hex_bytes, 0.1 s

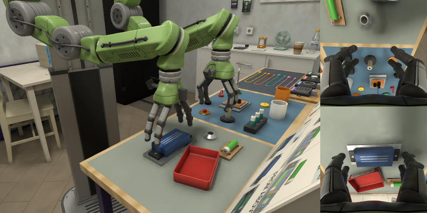R 23 320 571, 0 100 0, 68 0 73, 126, tips 18 -74 147, 18 74 147, -18 74 147, -18 -74 147. L 188 295 707, 0 100 0, -74 0 67, 77, tips 18 47 146, 18 -46 147, -18 -46 147, -18 46 147. Base. Camera 386, -1 40 92, 100 2 0

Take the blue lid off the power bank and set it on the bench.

7F880483180080080000080080080080080080080080080080080080080080080080080080061E800800800800800800800800800800800800800800800
